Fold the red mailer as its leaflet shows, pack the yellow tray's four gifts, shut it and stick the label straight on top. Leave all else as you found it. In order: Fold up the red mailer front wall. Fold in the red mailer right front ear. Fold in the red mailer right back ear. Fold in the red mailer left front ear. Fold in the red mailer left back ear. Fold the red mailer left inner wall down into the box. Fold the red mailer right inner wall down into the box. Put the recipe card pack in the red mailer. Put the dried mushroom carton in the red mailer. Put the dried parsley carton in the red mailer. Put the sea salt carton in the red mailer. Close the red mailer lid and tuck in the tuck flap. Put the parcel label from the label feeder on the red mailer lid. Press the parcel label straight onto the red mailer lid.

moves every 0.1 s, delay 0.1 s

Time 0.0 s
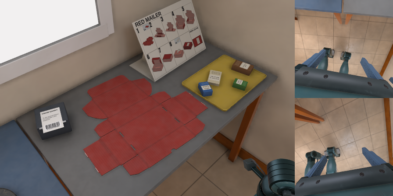C544 R572679318500600500582500557110e638654299 L494671293500600500582500557110e447647243

hold
R500497500 L500497500
R500490500e500491500 L500490500e500491500
R500483500e501481500 L500483500e500482499
R500480500e500479500 L500480500e500479500
R500482500e500481500 L500482500e500482500
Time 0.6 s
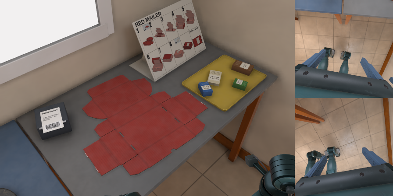C544 R572672318500600501582500557110e638648299 L494664293500600500582500557110e447640243

R500489500e501486499 L500488500e500488500
hold
L500500500
hold
R500499500
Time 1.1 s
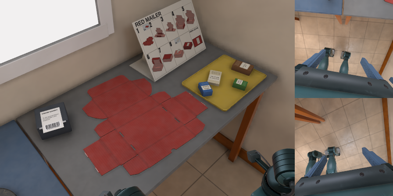C544 R572670318500600500582500557110e639644299 L494662293500600500582500557110e447637243

hold
hold
B502497500
B506494501
B509490501
B512487501
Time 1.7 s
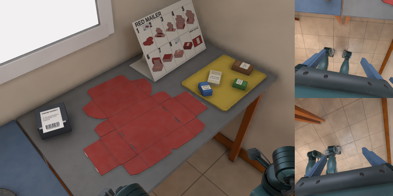C544 R572670321500600500582500557110e639644303 L495662296500600500582499557110e448637246

B514484501
B517481502
B520478503
B523475503
B525472502
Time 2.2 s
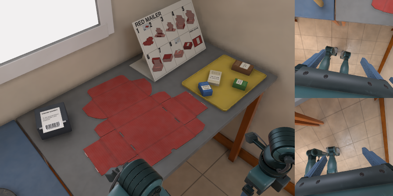C544 R575670336500600500581500558110e642644318 L498662310500600500581499558110e451637260

B526470502
B528468503
B530467504
B532465504
B533464504
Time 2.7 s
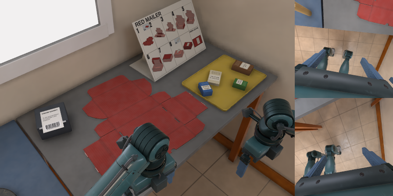C544 R579670362500600500581500559110e646644342 L502662335500600500581499559110e456637282

B534463503
B534462503
B534461504
B535461504
B535462504
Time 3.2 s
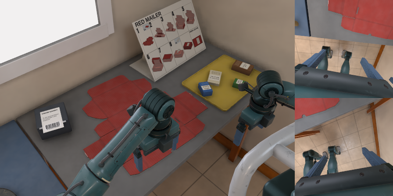C544 R584670390500600500580500560110e651644371 L507662362500600500580500560110e461637308

B534462504
B533463504
B532464503
B531466503
B530467503
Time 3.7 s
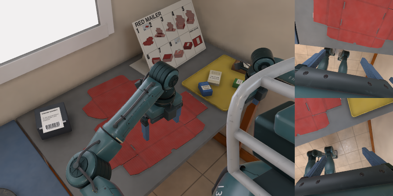C544 R587670414500600500579500561110e654644399 L511662385500600500579500561110e466637333

B528469503
B526471503
B524474503
B521476503
B519479502
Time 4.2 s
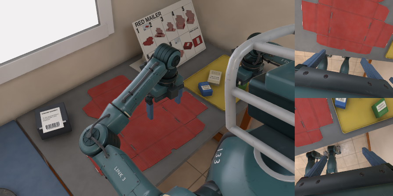C544 R589670435500600500578500562110e657644420 L514662405500600500578500562110e469637353

B516482501
B514485501
B511488502
B507491501
B504495500
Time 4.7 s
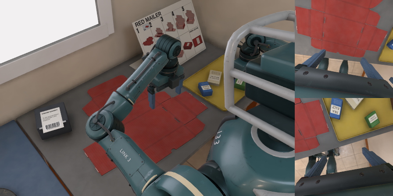C544 R591670445500600500578500562110e658644431 L515662415500600500578500562110e471637362

hold
hold
hold
hold
hold
R487502492500508500490e489506508 L488508504500508500500e492494494
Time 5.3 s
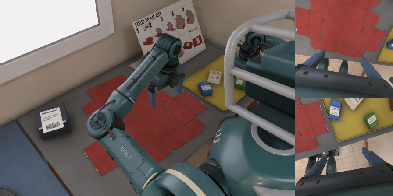C544 R591670445500600500578500562110e659644431 L515662415500600500578500562110e471637363

R474503485500516501500e478510515 L475516508500515500500e484489487
R469504482500518501500e473509517 L469519509500517500500e483487486
R470505482500518501500e474505516 L470519509500518500500e486486487
R470505482500519501500e472502516 L471518509500518500500e488487490
R470504482500519501500e472499515 L470518510500518500500e491493492
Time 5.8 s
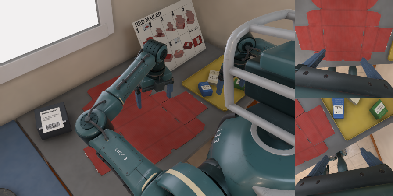C544 R577672437499600501593501537100e645648440 L502670419500600500593500538110e463631356

R470504482500518501500e472496514 L470519510500518500500
R470504482500518501500e471494513 L471519509500518501500
R470504482500519501500e472492513 L473521508500518501500
R470504482500519502500e471491511 L475524508500518500500
R471504482500518502500e469489509 L481529507500518500500
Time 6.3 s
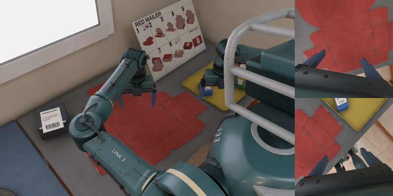C544 R560674426498600502600502499100e628645447 L485683424500600500600500501110e461634354

R470504482500518501500e468486509 L487532504501517501500
R471505482500519501500e467485507 L494538502501514501500
R471505482500519501500e466489505 L498539501500510500500e502522498
R471504482499518502500e465496502 L500525500500505500500e502516499
R470504482499518502500e465495501 L500508500e501507499
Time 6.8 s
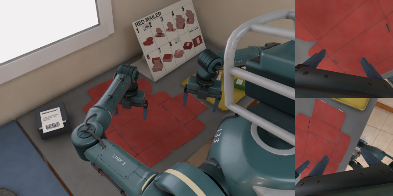C544 R544677416497600503593504465100e609639450 L481701425499600500598501478110e462643353

R470504482500519501500e464490499
R471505482500519501500e463494496
R473510483500518502500e468502495
R477517485500518501500
R484524490500518501500
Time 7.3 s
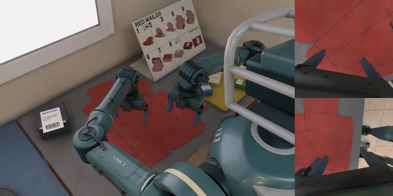C544 R529682407497600504575505434100e591638448 L481701425499600500598501479110e462644353

R491531495500517501500
R497540498500512501500
R500543499500506501500
R501528500
R500510500
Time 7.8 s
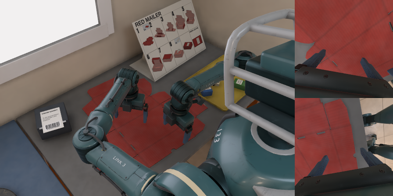C544 R526701406497600504561505421100e589648446 L481701426499600500598501479110e462644353

hold
R500499500500500500500
R501501500 L500502500
R500510500 L499511499
R500519500 L499520499
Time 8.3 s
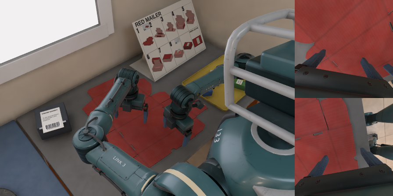C544 R526701406496600505561506421100e590649446 L481701425499600500598501479110e462645353

R500520501 L499522499
R500515501 L500520500
R500508501 L500518501
L500520500
R500508501 L500521500
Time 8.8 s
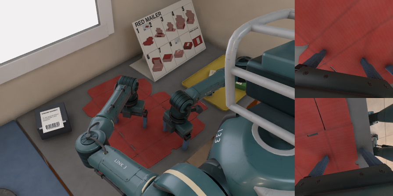C544 R526707406497600504562505421100e590651445 L481709425500600501598500478109e463648353

hold
hold
R496504505
R493501509
R492500511
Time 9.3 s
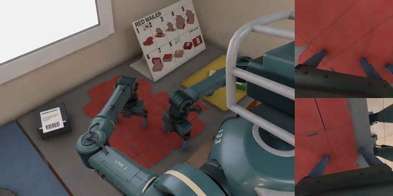C544 R525707407498600503562504421101e590651445 L481709425500600501598500478109e463649353

R493501510
hold
R496500505
R496498505
R496495505
R496495505
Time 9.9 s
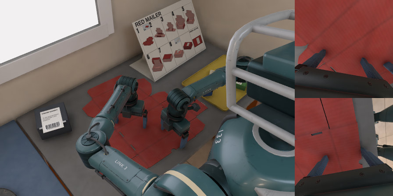C544 R524707408497600504562504421102e589651445 L481709425500600500598500478109e463649353

hold
R497499505501501501500
hold
hold
R495496507
R494493508
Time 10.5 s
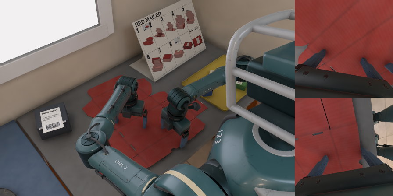C544 R524706408497600504561505421102e589650445 L481709425500600501598500478109e463649353

R493491508
R493489509
R492488510
R495488508501500501500
R496483512503500507500
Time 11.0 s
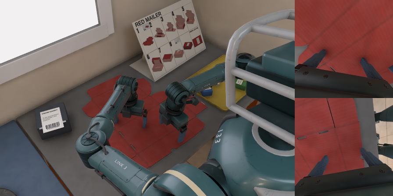C544 R522699412496600505561507421100e589647446 L481709425500600501598500479109e463649353

R499479517504499513487
R500481520503498514500
R499487521501498513480
R498496522496498509500
R497503523492498506483
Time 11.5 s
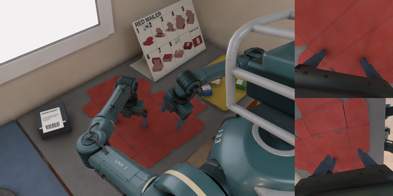C544 R521691421473596507560522423074e604644449 L481709425500600501598500479109e463649353

R497508523490498505500
R498512522490499504484
R497516519493499502500
R494520515496499501500
R492525513
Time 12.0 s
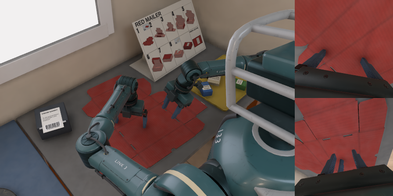C544 R520697431467594493561515422050e611649448 L481709425500600501598500479109e463649353

R492528511
R495519507
hold
hold
R499502501
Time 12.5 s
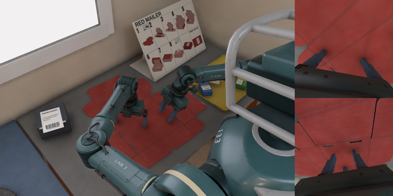C544 R518704434467594492561515422050e610652448 L481709425500600501598500479109e463649353

R500501499500500499540
R504493487502501494540
R507485472504501489540
R510486462505501487538
R512492457505501487500e470489500
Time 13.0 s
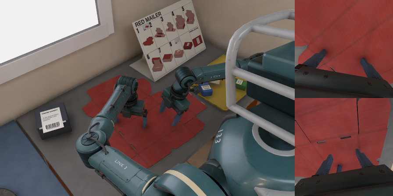C544 R521699423479598498561511422080e603649448 L481709425500600501598500479109e463649353

R512495455505501487500
R511497458504501488500
R507512474502501492500
R502527492
R499527501
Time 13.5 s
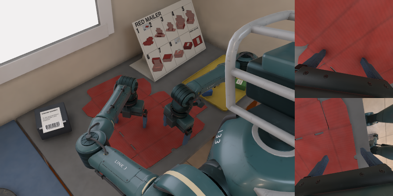C544 R526704406496600505561506421100e590649446 L481709425500600501598500479109e463649353

R499518502
R499510502
hold
hold
R496503506
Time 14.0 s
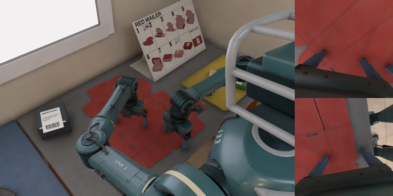C544 R526707406497600504562505421101e590651446 L481709425500600501598500479109e463649353

R492501510
R491501512
R493501509
hold
hold
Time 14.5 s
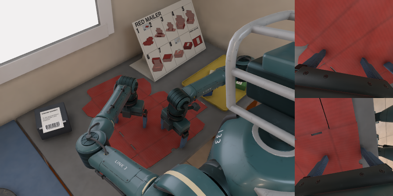C544 R524707409497600504562505422102e590651445 L481709425500600501598500479109e463649353

R496498506
R496495506
R496495506
hold
hold
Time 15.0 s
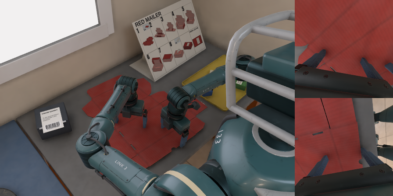C544 R524705409497600504562505422102e590650446 L481709425500600501598500479109e463649353

hold
R495497507
R494494508
R493491508
R493489509501501501507
R491487511
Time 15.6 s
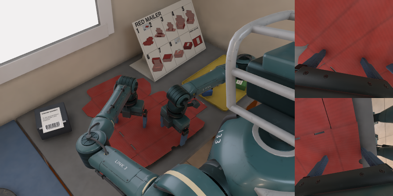C544 R522702411496600504562506421100e589648446 L481709426500600501598500479109e463649353

R495488508501500501500
R497483512502499507500
R498479517504499513488
R499482520504499514500
R499488521501498513479
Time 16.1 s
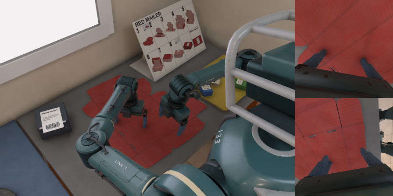C544 R521693417483598509561518423091e597644448 L481709426500600501598500479109e463649353

R498496522496498509500
R497503523492498506482
R497509523489498504500
R498512523489498504485
R496516519493499503500
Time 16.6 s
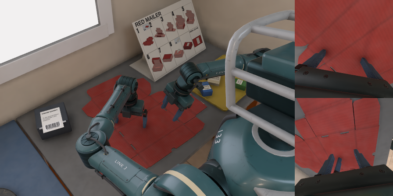C544 R520692428469595497561517423057e610646449 L481709426500600501598500479109e463649353

R494519515497500501500
R492525513499500500500
R492528511
R495519506
R498508503
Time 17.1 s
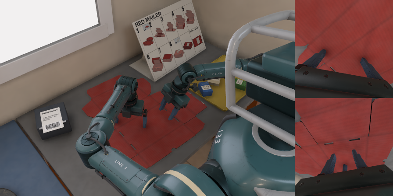C544 R517703435467594492561515422051e609652448 L481709426500600501598500479109e463649353

R499502502
hold
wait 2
R498502502
hold
hold
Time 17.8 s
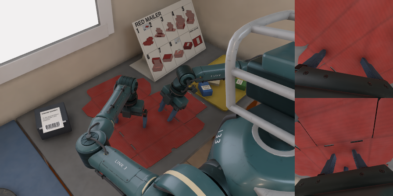C544 R517704435467594492561515422051e609652448 L481709426500600501598500479109e463649353

R499502502
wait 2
R504493486502500494540
R509485470504501489540
R511485460505501487540
R513491456505501487537
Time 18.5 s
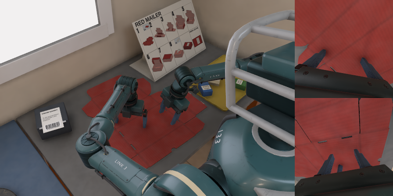C544 R521699421482598499562511422076e603648448 L481709426500600501598500479109e463649353

R513495454505501486500e466489498
R512498457504501487500e464492495
R507512474503501492500
R502527492
R500528501
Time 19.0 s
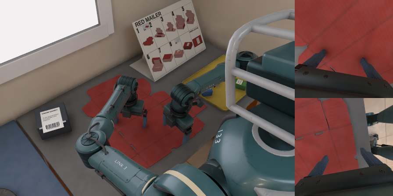C544 R526705407496600505562507422100e590648446 L481709426500600501598500479109e463649353

R499519502
R499509502
hold
hold
R495504506
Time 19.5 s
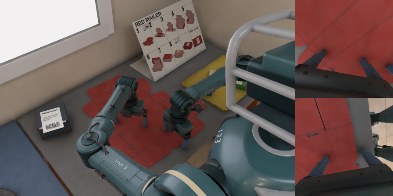C544 R526707407497600504562506422100e590650446 L481709426500600501598500479109e463649353

R492503510
R490502512
R491502511
hold
hold
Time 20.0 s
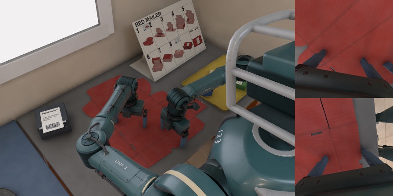C544 R524707409498600503563504422103e589650445 L481709426500600501598500479109e463649353

R495499507
R495496507
hold
R495498507502501501507
hold
R495499507501500502500
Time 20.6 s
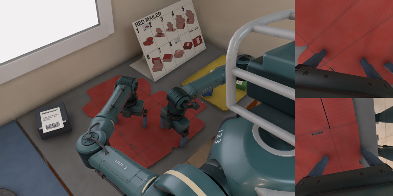C544 R524706409498600504562504422103e589649446 L481709426500600501598500479109e463649353

hold
hold
hold
R494497507
R493493508
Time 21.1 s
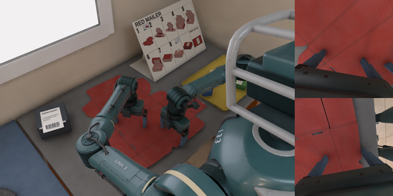C544 R524706410498600503563504422103e589649446 L481709426500600501598500479109e463649353

R493490509
R492489510
R490487512
R493487511501501502500
R496483512502500507500
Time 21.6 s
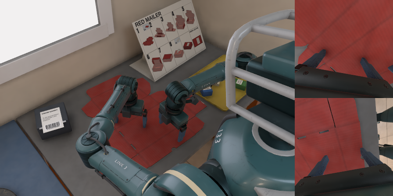C544 R521700413496600505562506422100e589646446 L481709426500600501598500480109e463648353

R498479517504499512488
R499482520504499514500
R498488521502498513479
R497496522496498509500
R497503523491498506482
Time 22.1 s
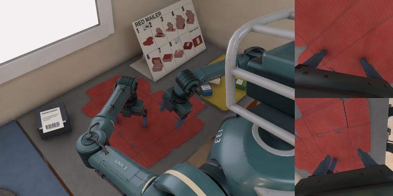C544 R520691423473596507561522424074e603643449 L481709426500600501598500480109e463649353

R498509523489498505500
R498512522490498504485
R496516519493499502500
R494519515496499501500
R492525512
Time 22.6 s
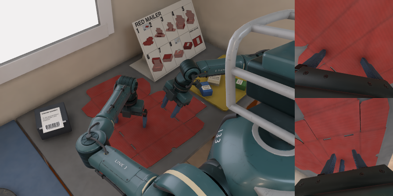C544 R519696432468594492561515423050e610648449 L481709426500600501598500480109e463649353

R492528510
R495519507
hold
R499502502
hold
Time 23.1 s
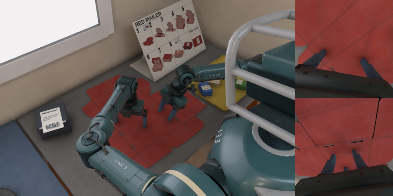C544 R517704436467594492562515423050e609651448 L481709426500600501598500480109e463649353

R500500499500501499540
R504492486502501495540
R508484472504501490540
R511486462505501487539
R513492456505501486500
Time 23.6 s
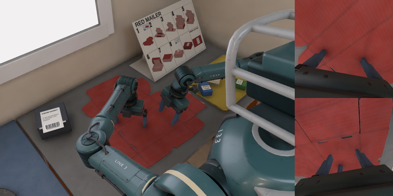C544 R520699425479598497562511422080e603648448 L481709426500600501598500480109e463649353

R513495454505501486500
R512498458505501487500e464493495
R508512474503500492500
R503527492
R500528501
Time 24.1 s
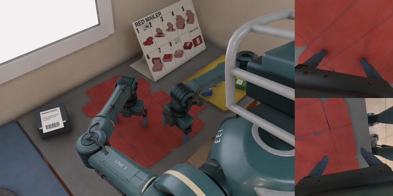C544 R526703408496600505563507422101e590648446 L481709426500600501598500480109e463648353

R498519502
R498509501
R499505501
hold
hold
R495504505
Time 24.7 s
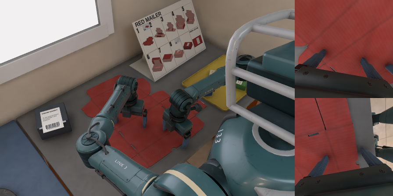C544 R526707408497600504563505423100e590650446 L481709426500600501598500480109e463648353

R492503509
R491502511
R492502510
R494502507
hold
